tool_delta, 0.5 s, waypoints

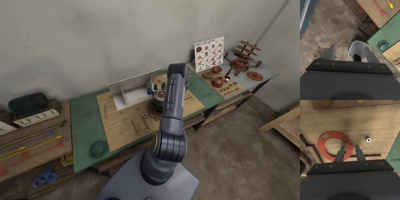R 267 762 642, 4 99 -9, 89 0 47, 35. L -612 469 -45, 1 100 0, 48 -1 88, 92. Base. Head -46 52. Camera 794, 0 79 62, 100 0 0

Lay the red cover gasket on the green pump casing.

R500500507500500500466 L500500500 B500500500
